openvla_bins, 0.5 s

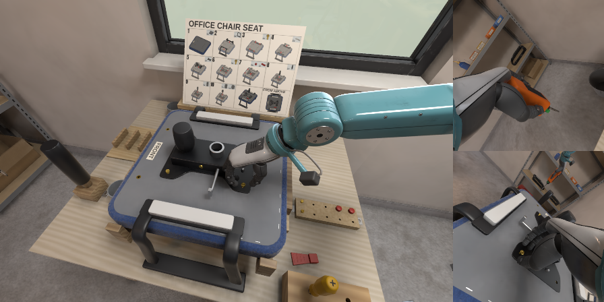R 43 72 476, 0 66 75, -98 -16 14, 25, tips 15 27 125, 24 67 125, 6 67 126. L -664 -24 485, -5 68 73, 83 43 -36, 35, tips 22 -21 124, 22 -72 126, 6 -69 125. Base. Camera 645, 0 -67 -75

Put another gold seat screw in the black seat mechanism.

170 102 103 127 142 137 68 128 128 128 128 128 128 128 128 128 128 128 128 128 128 128 53 128 128 128 128 128 128 128 128 128 128 128 128
